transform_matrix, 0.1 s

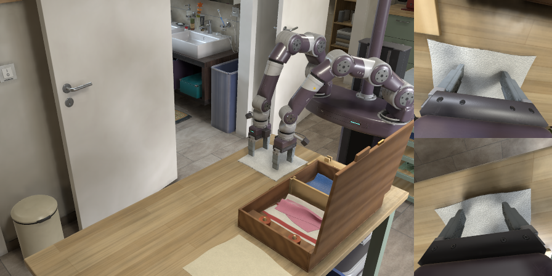R 430 -222 27, 0 0 -100, -100 5 0, 83. L 439 -81 25, 1 -1 -100, 100 -5 1, 82. Base. Camera 1706 788 953, -61 -64 -47, -73 69 0
right matrix: -0.045 -0.999 -0.003 0.430 -0.999 0.045 0.004 -0.222 -0.003 0.004 -1.000 0.027; gripper: 0.083
left matrix: 0.048 0.999 0.010 0.439 0.999 -0.048 -0.006 -0.081 -0.006 0.010 -1.000 0.025; gripper: 0.082
base: 0.000 0.000 0.000

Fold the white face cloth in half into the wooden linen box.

right matrix: -0.045 -0.999 -0.004 0.430 -0.999 0.045 0.004 -0.222 -0.004 0.004 -1.000 0.023
left matrix: 0.048 0.999 0.009 0.439 0.999 -0.048 -0.006 -0.081 -0.006 0.010 -1.000 0.021
